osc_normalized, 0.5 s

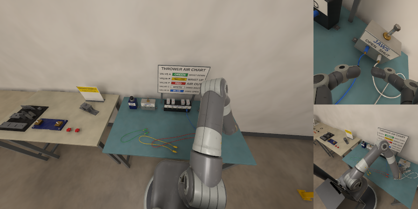R 635 -287 106, 78 1 -62, 35 -84 42, 20, tips 0 -23 158, 30 125 156, 0 21 160, -30 125 157. Base. Head 6 49. Camera 18 164 916, 66 7 -75, 10 -99 0

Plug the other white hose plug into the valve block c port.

[-0.210, -0.086, 0.071, 0.061, 0.084, 0.550, 0.74, 0.000, 0.000, 0.000, 0.000, 0.000, 0.000, 0.000, 0.000, 0.000, 0.000, 0.000, 0.000, 0.000, 0.000, 0.000, 0.000, 0.000]
